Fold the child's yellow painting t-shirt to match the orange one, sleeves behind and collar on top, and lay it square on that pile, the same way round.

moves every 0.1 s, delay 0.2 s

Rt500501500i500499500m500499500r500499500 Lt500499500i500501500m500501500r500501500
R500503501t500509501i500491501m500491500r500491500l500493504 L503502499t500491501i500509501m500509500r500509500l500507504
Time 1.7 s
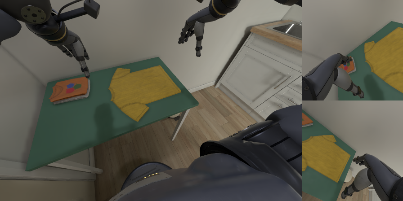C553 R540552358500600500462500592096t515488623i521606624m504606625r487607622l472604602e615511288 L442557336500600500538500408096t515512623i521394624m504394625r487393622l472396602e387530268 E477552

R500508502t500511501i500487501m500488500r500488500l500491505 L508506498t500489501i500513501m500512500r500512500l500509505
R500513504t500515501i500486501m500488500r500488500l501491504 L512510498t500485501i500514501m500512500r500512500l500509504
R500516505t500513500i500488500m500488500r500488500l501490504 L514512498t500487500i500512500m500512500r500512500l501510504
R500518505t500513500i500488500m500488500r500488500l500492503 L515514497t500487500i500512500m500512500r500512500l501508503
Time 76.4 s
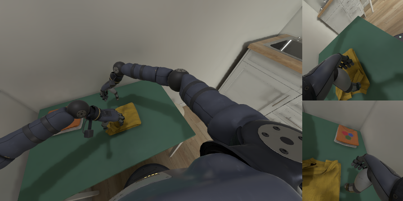C553 R441633358505598480401507512060t515509624i521584625m504584625r487584622l473587609e536575335 L449639314485599497409485461060t515491624i521416625m504416625r487416622l473413609e379582252 E477552

R524499509497515498500 L498504509498500502500
R521499507496515498500 L498504508498500502500
R518500506496514498500 L498504507498500502500
R515500505496513499500 L498505506498500502500
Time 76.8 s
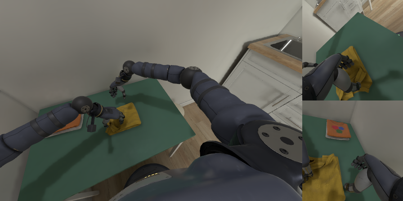C553 R452633362502597475406511534060t515509624i521584625m504584625r487584622l473587609e547574337 L448641317481598493410480461060t515491624i521416625m504416625r487416622l473413609e381582256 E477552

R512500504496513501500 L498505505498500502500
R511500503496513502500 L499505504
R511500502497512501500 L499505502499500501500
R509500501497511501500 L499506501
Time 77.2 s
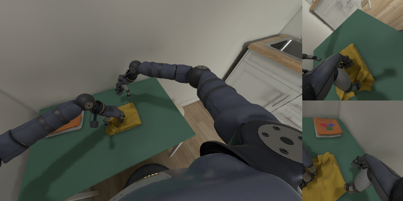C553 R458633364496595469415513551060t515509624i521585625m504584625r487584622l473587609e555574337 L447643320479597491411477462060t515491624i521416625m504416625r487416622l473413609e383583259 E477552

R507501500497510501500 L499506501
R506501500497509501500 L499506501
R505500500497508501500 L499505500
R504499499497507501500 L499504500
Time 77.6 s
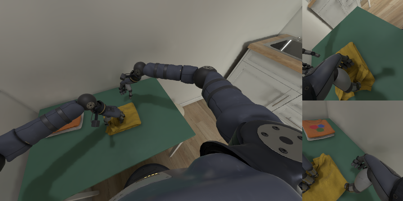C553 R461633364489593466425515564060t515509624i521584625m504584625r487584622l473587609e560574336 L447646321478597490411476462060t515491624i521416625m504416625r487416622l473413609e384584259 E477552

R503500499498506501500 L499504500
R502500500499504501500 L500503500
hold
R500500500500501500500
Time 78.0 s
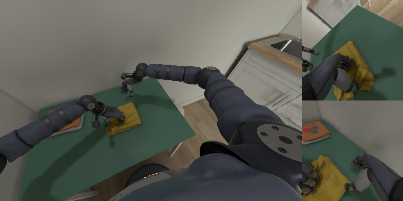C553 R463633364484592464431516571060t515509624i521584625m504584625r487584622l473587609e562575336 L446647321478597490411476462060t515491624i521416625m504416625r487416622l473413609e384584259 E477552

hold
hold
hold
hold
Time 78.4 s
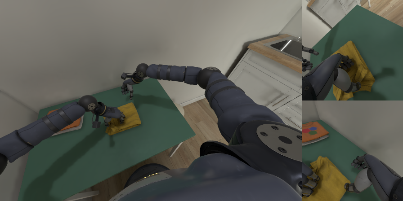C553 R463633364483592464432516572060t515509624i521584625m504584625r487584622l473587609e562575336 L446648321478597490411476462060t515491624i521416625m504416625r487416622l473413609e384584259 E477552

L499501499500500501500
L498502498500500502500
L497502497499499502500
L496501497499499502500
L496501497499500503500
L496501496499500504500
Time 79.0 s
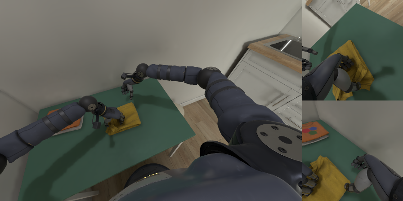C553 R463633364483592464432516572060t515509624i521584625m504584625r487584622l473587609e562575336 L445648320476596489412473461060t515491624i521416625m504416625r487416622l473413609e384584259 E477552

L495500496499500504500
L494499496498500504500
L494499495498500503500
L494499495498500503500
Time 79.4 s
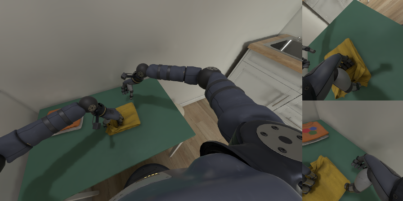C553 R463633364483592464432516572060t515509624i521584625m504584625r487584622l473587609e562575336 L443648318470595488413468462060t515491624i521416625m504416625r487416622l473413609e384583259 E477552

L493498496499500503500
L494498496499500502500
L493498496
L493498496
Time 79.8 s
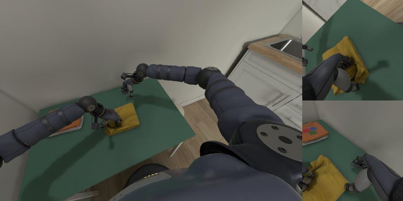C553 R463633364483592464432516572060t515509624i521584625m504584625r487584622l473587609e562575336 L440648316466593486415463463060t515491624i521416625m504415625r487416622l473413609e383582258 E477552

L494498496
L495498497
L495499497
L496499498
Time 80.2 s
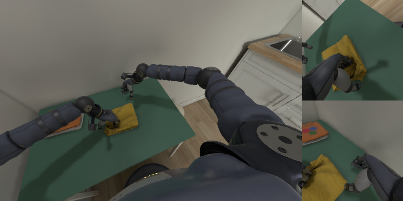C553 R463633364483592464432516572060t515509624i521584625m504584625r487584622l473587609e562575336 L437647315466593485415463463060t515491624i521416625m504415625r487416622l473413609e381581256 E477552

hold
hold
L500500500
hold
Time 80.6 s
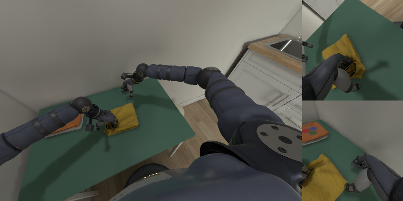C553 R463633364483592464432516572060t515509624i521584625m504584625r487584622l473587609e562575336 L436646314466593485415463463060t515491624i521416625m504415625r487416622l473413609e380581255 E477552

hold
R501499500 L500499500t500499500i500501500r500501500l500501500
R507497501501499499500e506494501 L501495500500501501500t500495500i500505500m500505500r500505500l500505500
R513495502503499499500e512492500 L502490501
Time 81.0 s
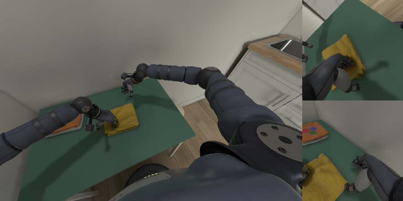C553 R463633364483592464432516572060t515509624i521584625m504584625r487584622l473587609e563575336 L436646314466593485415463463060t515491624i521416625m504415625r487416622l473414609e380581255 E477552

R518493503504499500500e517492499 L504486502500501501500t500499500i500501500m501500500r500505500l500505500
R521493503504498500500e519493498 L505485503t500493500i500503500m500501500r500505500l500504500
R523492502504498499500e522495496 L505484504499501502500t499500500i500500501m500500501r500501500l500501500
R524491503504498499500e523494495 L505484505t500495500i500503500m500503500r500503500l500503500
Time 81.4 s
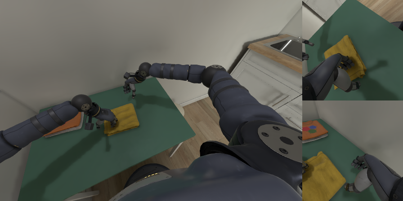C553 R469631365484593468431513571060t515509624i521584625m504584625r487584622l473587609e569571335 L437642315465592485415462464053t515487624i521420625m504418625r487421622l473419609e381579257 E477552

R527490503505498499500 L507485505499501502500t500502500i500499500r500497500l500497500
R529489502505498499500 L509487506499501503500m500501500
R531488501506498499500 L512487508498501504500i500499500l500497500
R532488501506498499500 L514487510498501505500
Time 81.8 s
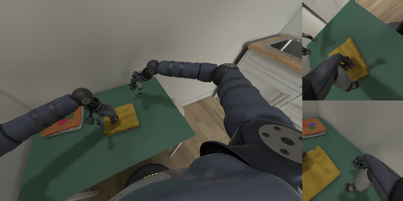C553 R480627366487596474429509570060t515509624i521584625m504584625r487584622l473587609e580568332 L440635317462591485416459466048t515484624i521421625m504421625r487422622l473420609e383576262 E477552

R533487501506497499500 L517488512498501505500e517489524
R534487500506497498500 L519488514498501506500
R535487499507497498500 L520489515498501506500
R535486499507497499500 L522490515498502505500
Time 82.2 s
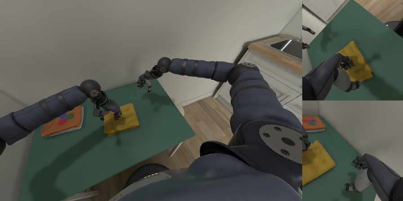C553 R495621367489598483427504568060t515509624i521584625m504584625r487584622l473587609e593564326 L446630321455588483418452468050t515486624i521421625m504420625r487420622l473418609e391572273 E477552

R535485498506497500500 L523491516498502505500
R535486497505497501500 L523493516498501506500
R535487496504496502500 L523495515498501506500
R535486495504496501500 L523497514498501505500
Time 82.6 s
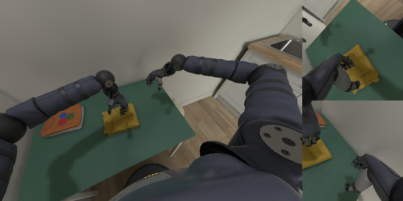C553 R510615366491599493424498565060t515509624i521584625m504584625r487584622l473587609e606560317 L455625328447583481422444472050t515486624i521421625m504420625r487420622l473418609e403569283 E477552

R533486494505496501500 L522499513499501505500
R531487493504496501500 L520500511499501505500
R530488492504497501500 L519500510499500504500
R529488493504497501500 L518500510499500503500
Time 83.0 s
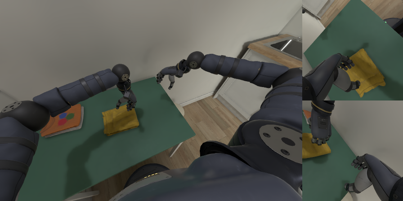C553 R525609364489599499420491560060t515509624i521584625m504584625r487584622l473587609e617556305 L465624334440577479427437474050t515486624i521421625m504420625r487420622l473418609e417567290 E477552

R527488492503497501500 L517500510499500503500
R525489493503497501500 L517501509499500503500
R522490493503497501500 L515501508499500503500
R520491493503498501500 L513500507499500503500
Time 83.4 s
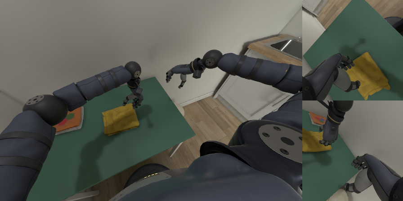C553 R537604361487599505418487556060t515509624i521584625m504584625r487584622l473587609e624552293 L473624338436574478430432476050t515486624i521421625m504420625r487420622l473418609e429566294 E477552

R517492494502498501500 L512500506500501502500
R514494495502498501500 L510500504500501501500
R508496497 L505500502500500501500
hold
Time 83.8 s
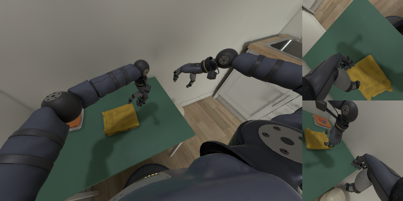C553 R545600358485599508416483552060t515509624i521584625m504584625r487584622l473587609e627549285 L478624341433571477433430477050t515486624i521421625m504420625r487420622l473418609e438566295 E477552

R499500500
hold
R500501500 L500501500
R500505500e500508500 L501505500e500501500
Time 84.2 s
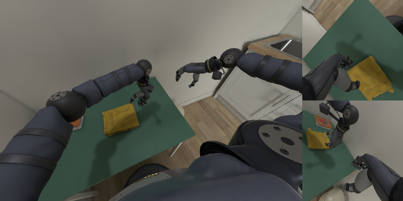C553 R547600358485598509416483551060t515509624i521584625m504584625r487584622l473587609e628549284 L479624342433570477433429477050t515486624i521421625m504420625r487420622l473418609e439566295 E477552

R500512500e500516500 L500512500e500509501
R500520500e500521500 L500520500e500519500
R500526500e500521500 L500525500e500523500
R499525500e500521500 L500525500e500524500
